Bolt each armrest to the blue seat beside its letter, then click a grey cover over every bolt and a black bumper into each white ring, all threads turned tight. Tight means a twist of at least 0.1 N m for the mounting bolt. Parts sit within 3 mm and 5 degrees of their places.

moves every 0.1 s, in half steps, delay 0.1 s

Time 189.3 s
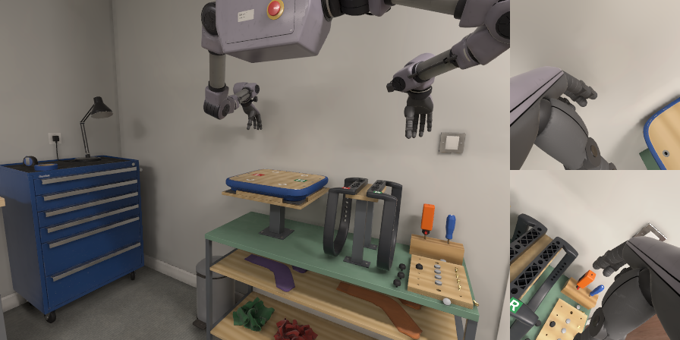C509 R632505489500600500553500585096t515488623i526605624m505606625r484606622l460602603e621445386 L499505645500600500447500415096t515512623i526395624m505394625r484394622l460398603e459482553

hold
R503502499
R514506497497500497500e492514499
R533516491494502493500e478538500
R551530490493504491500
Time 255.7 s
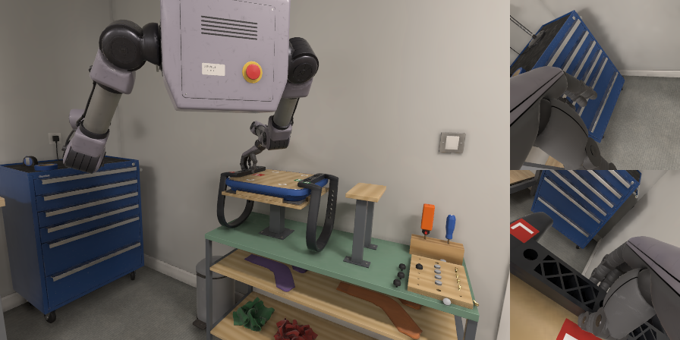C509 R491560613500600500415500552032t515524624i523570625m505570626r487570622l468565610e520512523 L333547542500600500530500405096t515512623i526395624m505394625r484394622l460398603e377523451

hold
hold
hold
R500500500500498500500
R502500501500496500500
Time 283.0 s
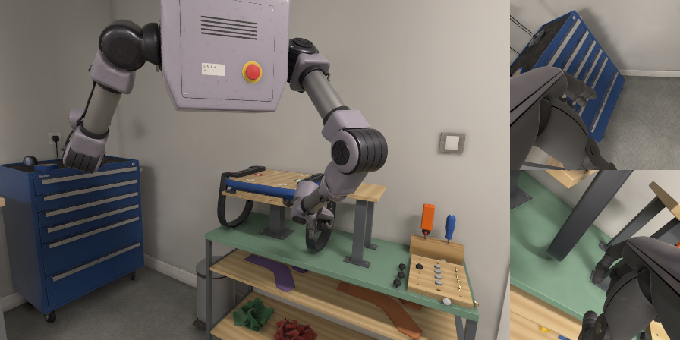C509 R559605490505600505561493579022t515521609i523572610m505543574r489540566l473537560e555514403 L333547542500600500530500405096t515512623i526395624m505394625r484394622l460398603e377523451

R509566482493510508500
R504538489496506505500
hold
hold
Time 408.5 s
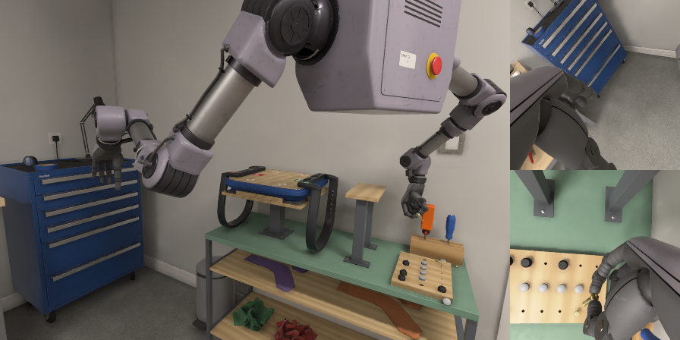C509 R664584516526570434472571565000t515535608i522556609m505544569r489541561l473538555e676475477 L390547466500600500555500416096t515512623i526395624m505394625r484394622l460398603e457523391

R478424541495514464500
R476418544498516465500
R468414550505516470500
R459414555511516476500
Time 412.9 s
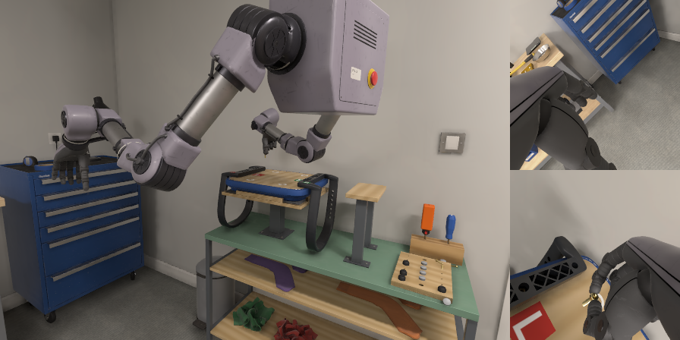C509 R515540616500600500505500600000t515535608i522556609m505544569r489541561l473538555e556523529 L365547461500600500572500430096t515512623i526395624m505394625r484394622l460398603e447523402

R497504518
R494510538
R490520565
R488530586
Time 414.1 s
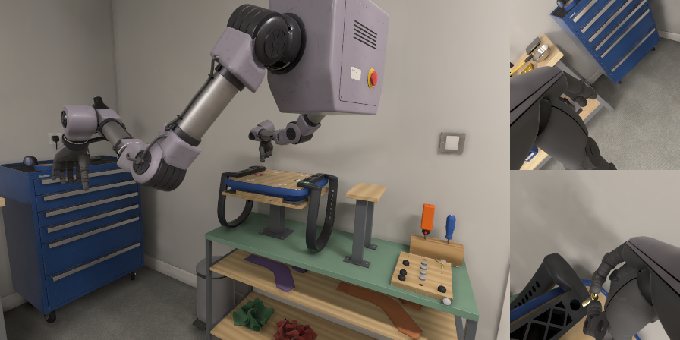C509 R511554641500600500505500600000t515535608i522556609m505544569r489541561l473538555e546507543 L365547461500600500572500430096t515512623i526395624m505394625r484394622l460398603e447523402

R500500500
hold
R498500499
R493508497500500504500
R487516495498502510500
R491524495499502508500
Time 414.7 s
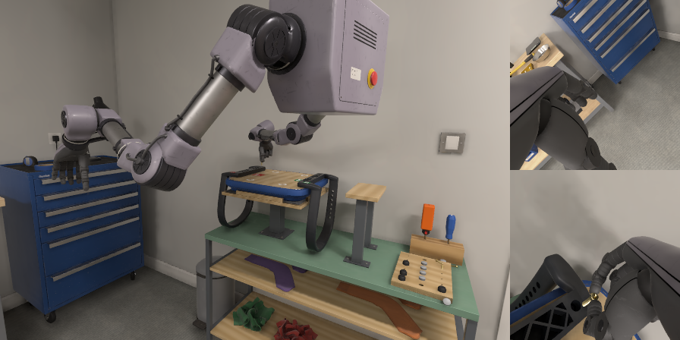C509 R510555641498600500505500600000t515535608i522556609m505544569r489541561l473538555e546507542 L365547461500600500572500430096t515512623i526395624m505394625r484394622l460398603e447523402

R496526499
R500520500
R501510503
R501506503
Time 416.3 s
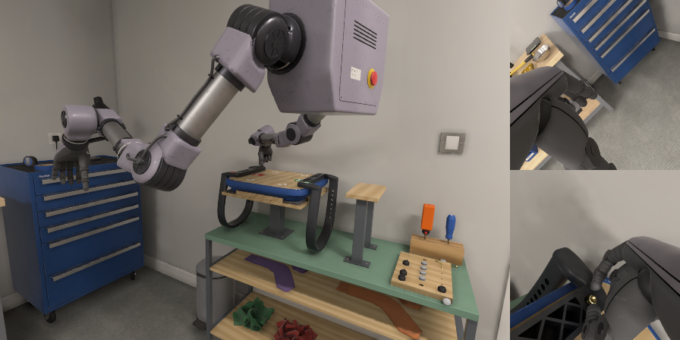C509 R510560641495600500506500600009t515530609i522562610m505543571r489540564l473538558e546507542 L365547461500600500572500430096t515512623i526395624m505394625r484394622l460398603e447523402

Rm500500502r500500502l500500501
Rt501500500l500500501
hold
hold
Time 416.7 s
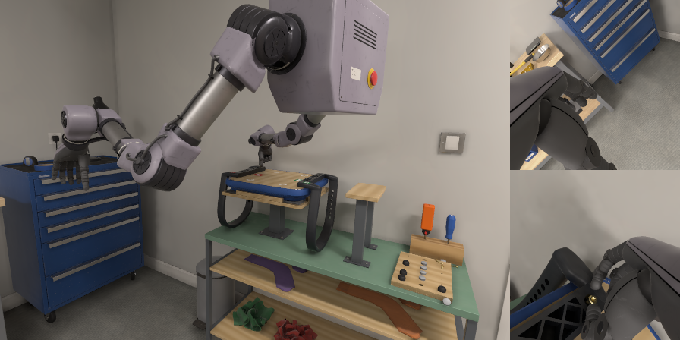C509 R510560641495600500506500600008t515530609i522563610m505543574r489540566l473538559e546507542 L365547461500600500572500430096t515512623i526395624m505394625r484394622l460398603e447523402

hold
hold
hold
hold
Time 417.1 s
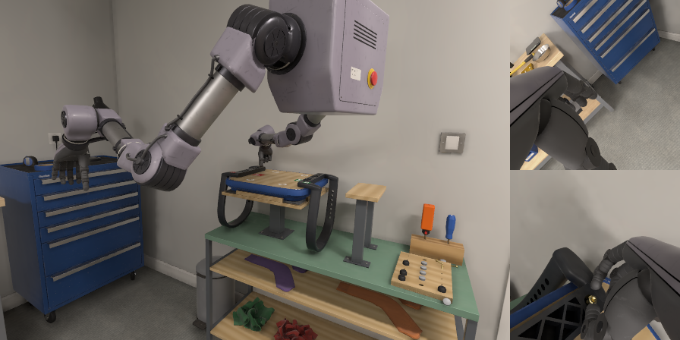C509 R510560641495600500506500600009t516530609i522563610m505543574r489540566l473538559e546507542 L365547461500600500572500430096t515512623i526395624m505394625r484394622l460398603e447523402

hold
hold
hold
hold
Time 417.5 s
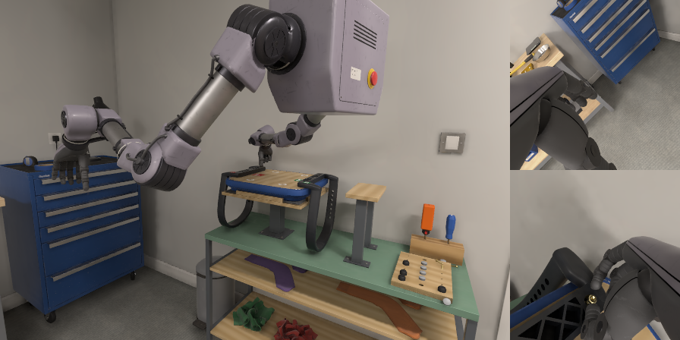C509 R510560641495600500506500600009t516530609i522563610m505543574r489540566l473538559e546507542 L365547461500600500572500430096t515512623i526395624m505394625r484394622l460398603e447523402

R500482500500498500500t500498500i500502500
R500462496
R503452475
R506454446
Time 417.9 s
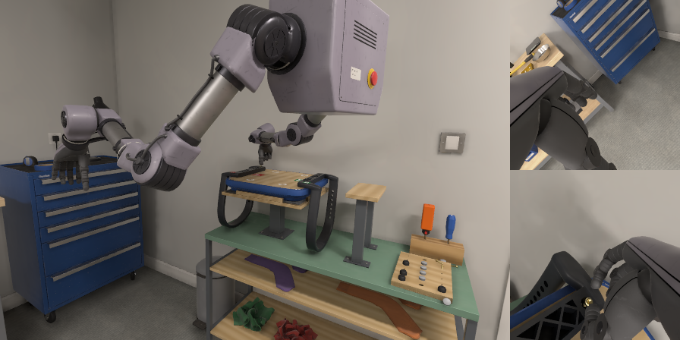C509 R509555640495600500505500600011t516528609i522564610m505543574r489540566l473538559e548510541 L365547461500600500572500430096t515512623i526395624m505394625r484394622l460398603e447523402

R511458416
R516464403
R518474410
R515482429
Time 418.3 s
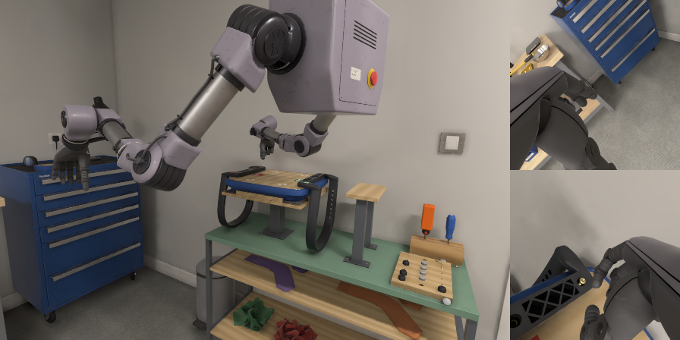C509 R512547623495600501505499600011t516528609i522565610m505543574r489540566l473538559e556523530 L365547461500600500572500430096t515512623i526395624m505394625r484394622l460398603e447523402

R509490461
R503496486
hold
hold
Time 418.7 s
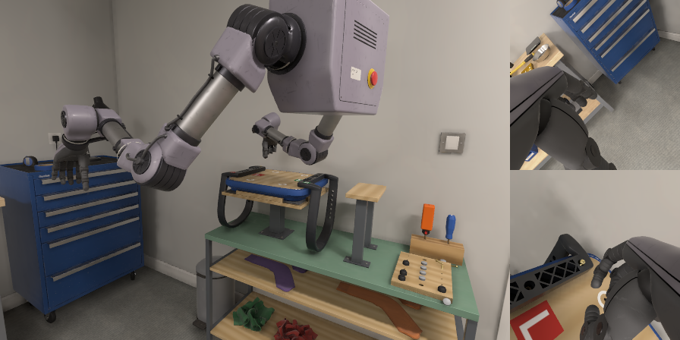C509 R514545616495600500505500600011t516528609i522565610m505543574r489540566l473538559e558525527 L365547461500600500572500430096t515512623i526395624m505394625r484394622l460398603e447523402

hold
R500500500500502500500 B498501499
B490503492
B477507479
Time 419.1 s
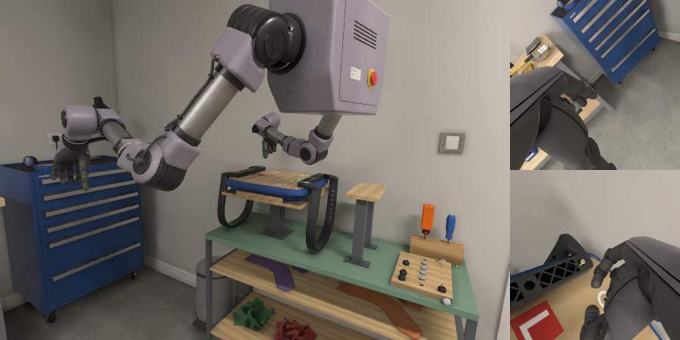C509 R515545616495600500506500600011t516528609i522565610m505543574r489540566l473538559e559525526 L365546461500600500572500430096t515512623i526395624m505394625r484394622l460398603e448523402

B463512466
B451517456
B445519452
B445519452
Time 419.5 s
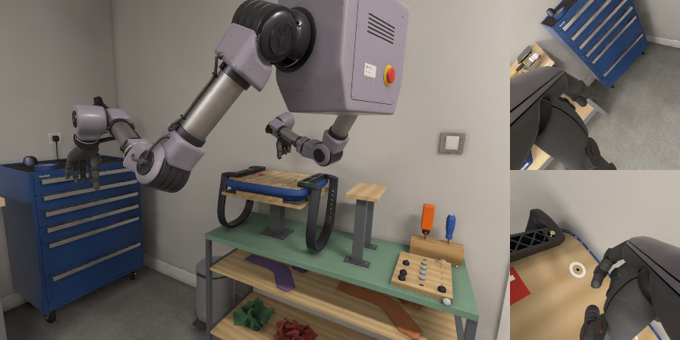C509 R541545603495600501516500599011t516528609i522565610m505543574r489540566l473538559e578525506 L377546464500600500564500423096t515512623i526395624m505394625r484394622l460398603e453523396

B452516457
B462513465
B477508479
hold
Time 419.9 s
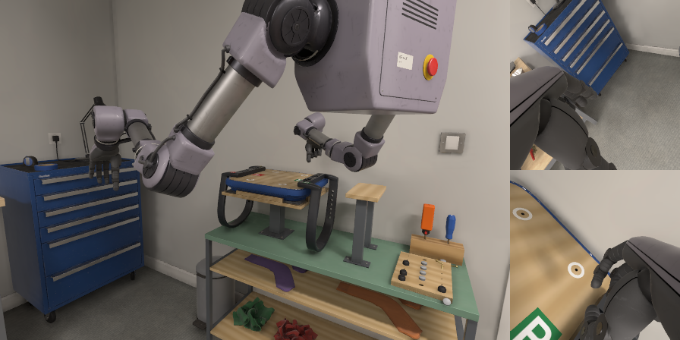C509 R570545583495600501528500596011t516528609i522565610m505543574r489540566l473538559e594525487 L391547465500600500555500416096t515512623i526395624m505394625r484394622l460398603e458523390

hold
hold
hold
hold
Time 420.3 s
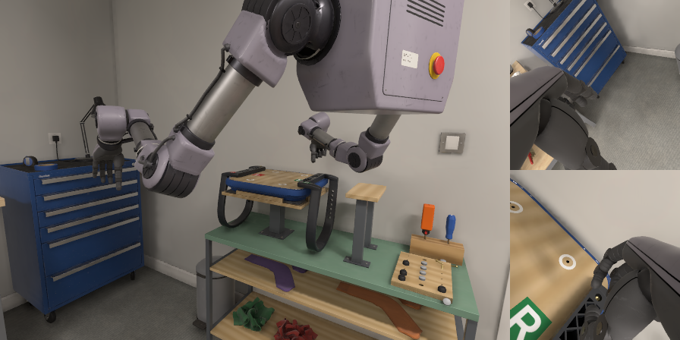C509 R571545583495600501528500596011t516528609i522565610m505543574r489540566l473538559e593525487 L391546466500600500554500416096t515512623i526395624m505394625r484394622l460398603e457523390

hold
R513500490501502498500
R526500476501504496500
R551504457504506495500
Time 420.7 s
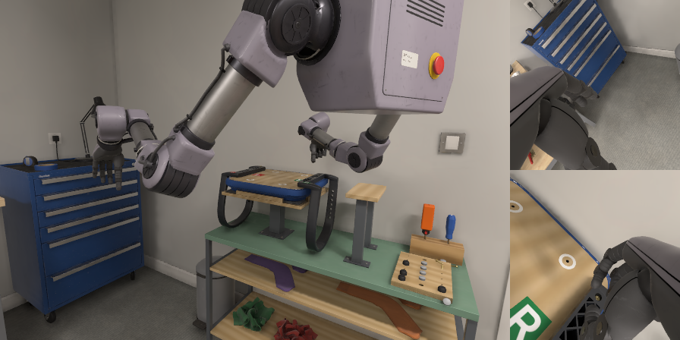C509 R572545582496600502529499596011t516528609i522565610m505543574r489540566l473538559e595526485 L391546466500600500554500416096t515512623i526395624m505394625r484394622l460398603e457523390

R569504443505510493500
R579506434505512493500
R581504430505512491500
R582504431505512491500
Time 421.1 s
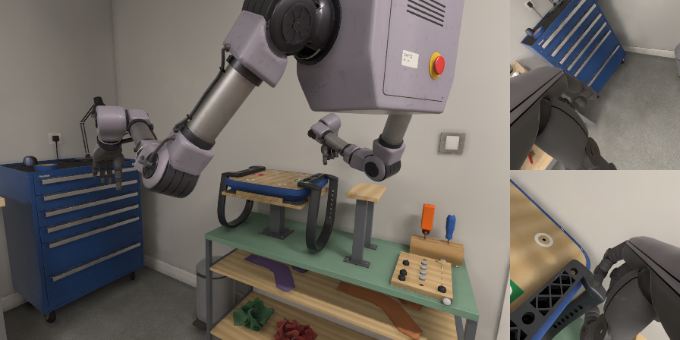C509 R587546570501600506536494593011t516528609i522565610m505543574r489540566l473538559e612532474 L391547465500600500554500416096t515512623i526395624m505394625r484394622l460398603e457523390

R582504431504512491500
R584504427504512489500
R582506427505512487500
R579506428502512488500
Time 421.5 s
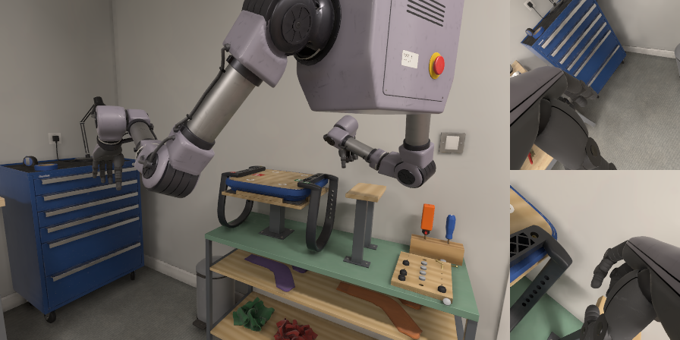C509 R605546555509599510543487589011t516528609i522565610m505543574r489540566l473538559e635531462 L391547466500600500554500416096t515512623i526395624m505394625r484394622l460398603e457523390

R577506429502512488500
R578508427503512486500
R578512425503514486500
R578518425501514485500
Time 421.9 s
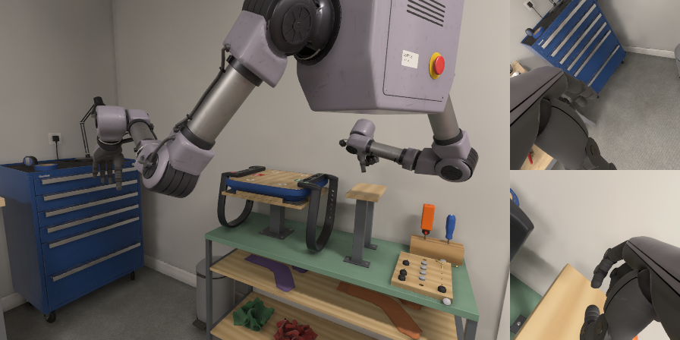C509 R622548539519597511549480585011t516528609i522565610m505543574r489540566l473538559e658519452 L391547465500600500554500416096t515512623i526395624m505394625r484394622l460398603e457523390

R577524429501514487500
R573538432500512489500
R571550438500512494500
R566564446498512499500
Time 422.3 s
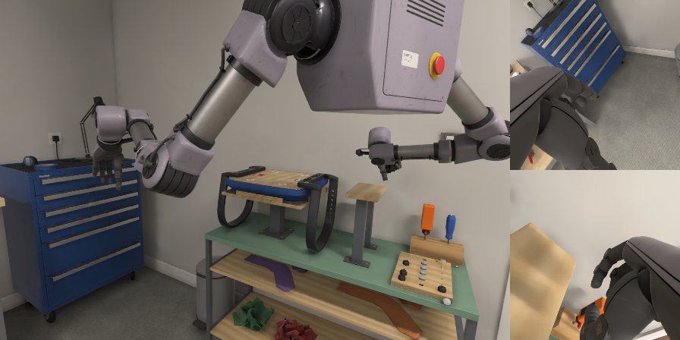C509 R639554525528595511555475580011t516528609i522565610m505543574r489540566l473538559e674502445 L391547465500600500554500416096t515512623i526395624m505394625r484394622l460398603e457523390

R564574452499510504500
R562580457499508508500
R561586459498508510500
R559588463498508512500
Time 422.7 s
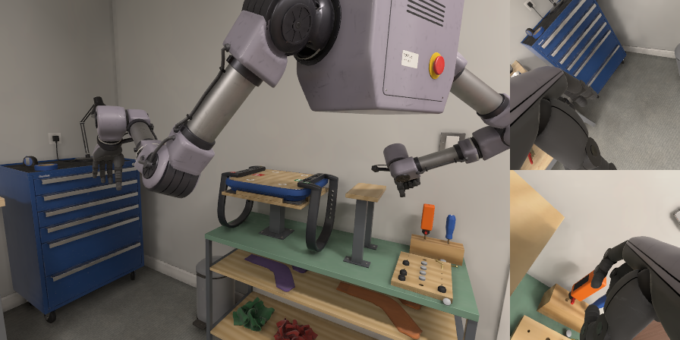C509 R652570515526596508561477576011t516528609i522565610m505543574r489540566l473538559e678496438 L391547465500600500554500416096t515512623i526395624m505394625r484394622l460398603e457523390

R556586466498508512500
R555588470497508514500
R555590470497506514500
R554592472499506515500
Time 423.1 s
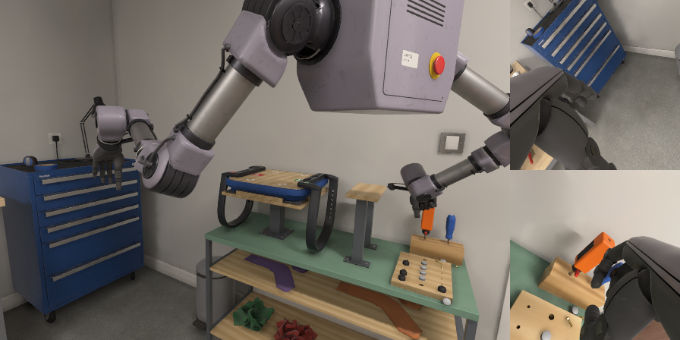C509 R664589508517598505568485572011t516528609i522565610m505543574r489540566l473538559e676499430 L391547465500600500554500416096t515512623i526395624m505394625r484394622l460398603e457523390

R551592473499508515500
R549592474497508514500
R549594474497508514500
R544592474497508514500
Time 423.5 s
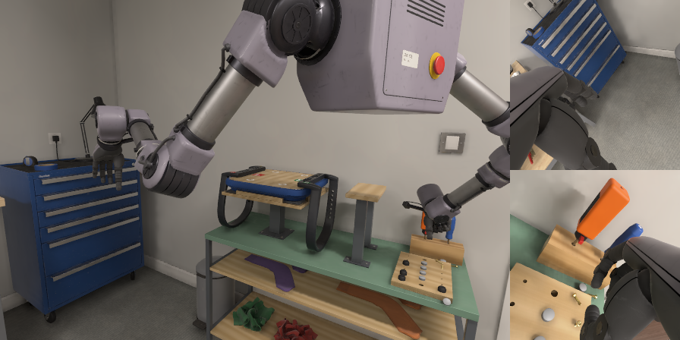C509 R674609502507600502572493569011t516528609i522565610m505543574r489540566l473538559e669508426 L391547465500600500554500416096t515512623i526395624m505394625r484394622l460398603e457523390

R539590477498506512500
R525570486499504508500
R511550494
R503528499
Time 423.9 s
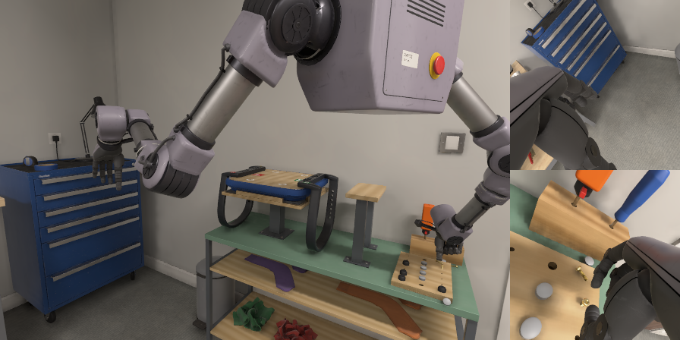C509 R681626498499600500575500566011t516528609i522565610m505543574r489540566l473538559e660517428 L391547465500600500554500416096t515512623i526395624m505394625r484394622l460398603e457523390

hold
hold
hold
hold
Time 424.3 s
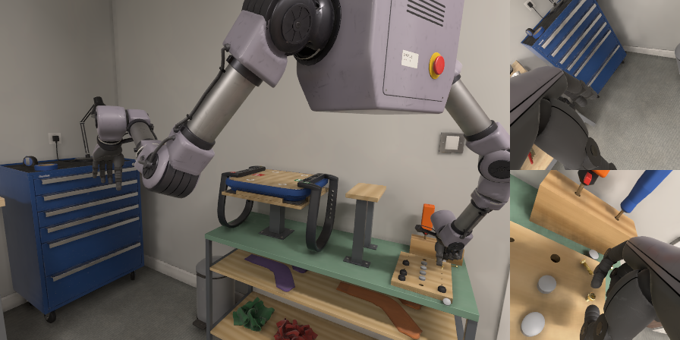C509 R681628498500600500575500566011t516528609i522565610m505543574r489540566l473538559e659519428 L391547465500600500554500416096t515512623i526395624m505394625r484394622l460398603e457523390

hold
R499500502
hold
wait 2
R512510502
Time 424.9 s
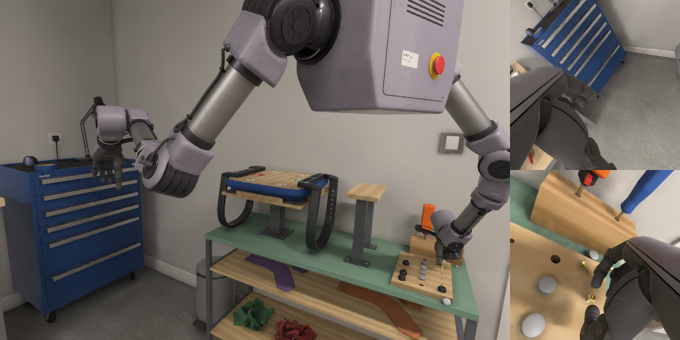C509 R681628498500600500575500566011t516528609i522565610m505543574r489540566l473538559e659519429 L391547465500600500554500416096t515512623i526395624m505394625r484394622l460398603e457523390

R521520506498500499500
R517524506
R507522503
R503514499
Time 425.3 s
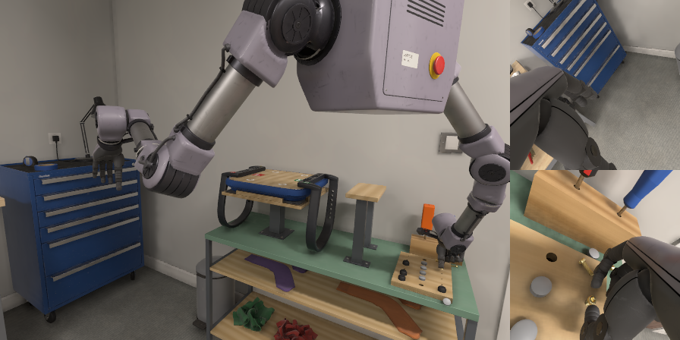C509 R684633499500600500575500566011t516528609i522565610m505543574r489540566l473538559e655522432 L391546466500600500554500416096t515512623i526395624m505394625r484394622l460398603e457523390

hold
hold
Rt500503500i500498500
Rt500506500i500495500
hold
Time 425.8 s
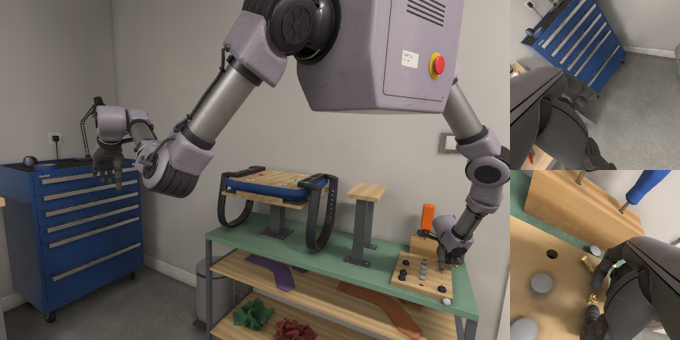C509 R684633499500600500575500566010t516529609i522564610m505543574r489540566l473538559e655523433 L391547465500600500554500416096t515512623i526395624m505394625r484394622l460398603e457523390

Ri500495500
Ri500495500
Rt500502500i500495500
Rt500502500i500495500
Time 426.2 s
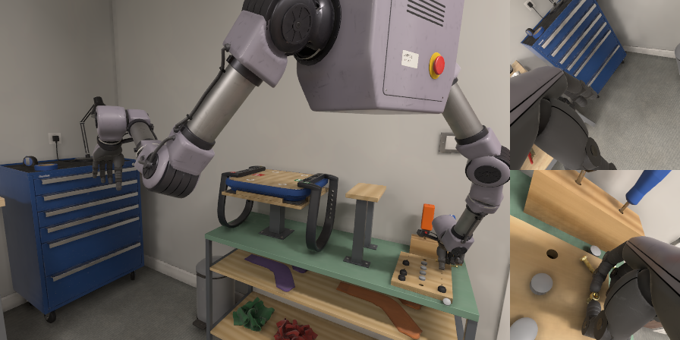C509 R684633499500600500575500566002t516534609i522557610m505543574r489540566l473538559e655523433 L391547465500600500554500416096t515512623i526395624m505394625r484394622l460398603e457523390

Rt500500499i500499499
Rt500501498i500498498m500500498r500500498l500500498
Rt501504498i500497498m500500497r500500497
Rm500500497l500500497
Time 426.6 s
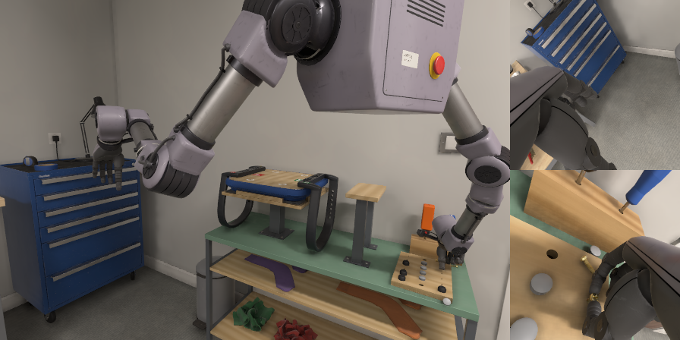C509 R684633499500600500575500566001t515534608i522556609m505544573r489540565l473538558e655522433 L391547465500600500554500416096t515512623i526395624m505394625r484394622l460398603e457523390

Rm500500497r500500497
Rm500500497r500501498l500501498
R500498500r500501498
R500484500
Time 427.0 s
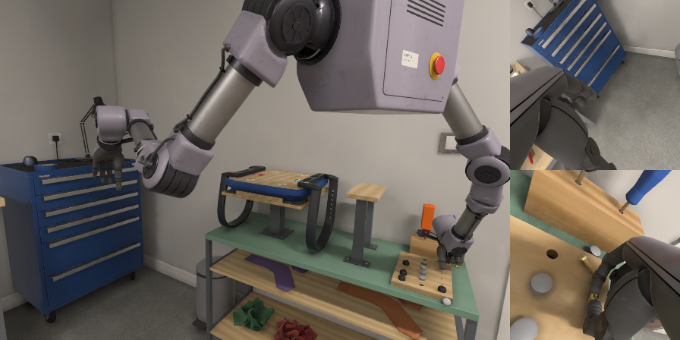C509 R684633499500600500575500566000t516535608i522556610m505544569r489541562l473538556e655522433 L391547465500600500554500416096t515512623i526395624m505394625r484394622l460398603e457523390

R497464501501498498500
R492434503
R478412507500496496500
R461402513499492491500
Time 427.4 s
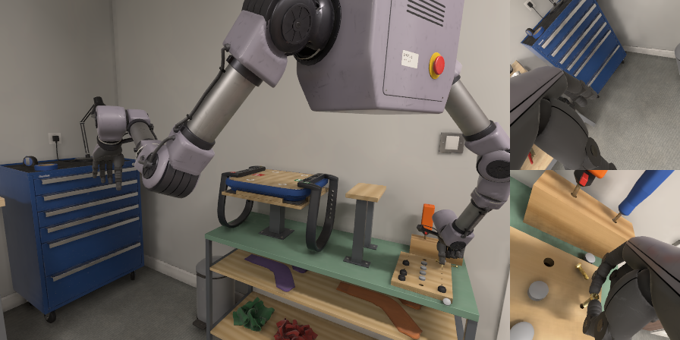C509 R683623499501600500575499566000t516535608i522556610m505544568r489541561l473539555e665513428 L391547465500600500554500416096t515512623i526395624m505394625r484394622l460398603e457523390

R444400517499488487500
R436402520499486487500
R434404520499488487500
R434404522499488485500
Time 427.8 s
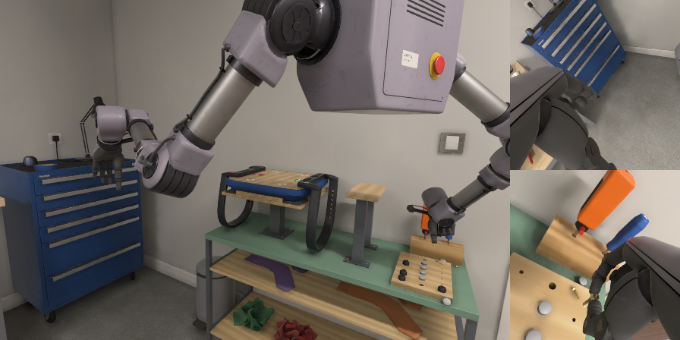C509 R672603503510599500569493572000t516535608i522556610m505544568r489541561l473539555e674501429 L391547465500600500554500416096t515512623i526395624m505394625r484394622l460398603e457523390

R434406522498486484500
R433408523497486486500
R433410523499488487500
R430408526499488487500
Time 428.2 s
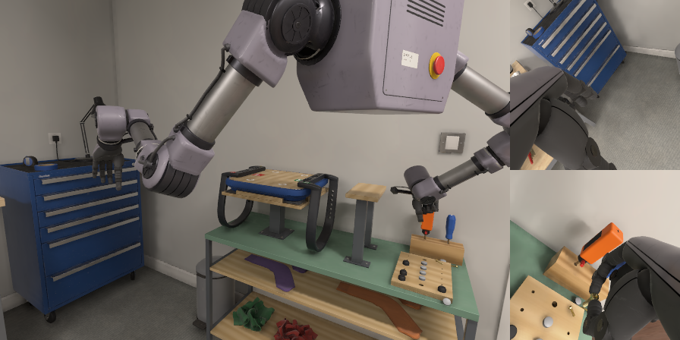C509 R658583507521598500560487579000t516535608i522556610m505544568r489541561l473539555e678495434 L391547465500600500554500416096t515512623i526395624m505394625r484394622l460398603e457523390

R428410530499488487500
R429410535497486490500t501502499i500496498
R428414537498486493500
R428420543497484497500
